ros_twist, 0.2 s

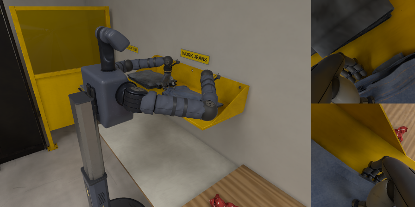R 581 -214 1244, 11 55 -83, -4 -83 -56, 42, tips 15 18 124, 21 76 125, 4 75 125, -13 74 121, -27 76 109. L 608 127 1245, 7 -56 -83, -4 -83 56, 43, tips 15 -17 124, 21 -75 126, 4 -75 125, -12 -74 122, -28 -76 109. Base. Camera -347 -921 1832, 54 71 -45, 80 -60 1

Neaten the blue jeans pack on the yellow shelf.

right_twist: {linear: {x: 0.000, y: -0.028, z: 0.009}, angular: {x: -0.26, y: 0.01, z: 0.00}}
right_gripper: {position: 0.040}
right_thumb: {thumb_x: -0.002, thumb_y: 0.007, thumb_z: -0.001}
right_index: {index_x: 0.000, index_y: 0.000, index_z: 0.000}
right_middle: {middle_x: 0.000, middle_y: 0.000, middle_z: 0.000}
right_ring: {ring_x: 0.000, ring_y: 0.000, ring_z: 0.000}
right_little: {little_x: 0.000, little_y: 0.000, little_z: 0.000}
left_twist: {linear: {x: -0.002, y: 0.026, z: 0.002}, angular: {x: 0.25, y: -0.02, z: -0.01}}
left_gripper: {position: 0.041}
left_thumb: {thumb_x: 0.000, thumb_y: 0.000, thumb_z: 0.000}
left_index: {index_x: 0.000, index_y: 0.000, index_z: 0.000}
left_middle: {middle_x: 0.000, middle_y: 0.000, middle_z: 0.000}
left_ring: {ring_x: 0.000, ring_y: 0.000, ring_z: 0.000}
left_little: {little_x: 0.000, little_y: 0.000, little_z: 0.000}
cmd_vel: {linear: {x: 0.000, y: 0.000}, angular: {z: 0.00}}
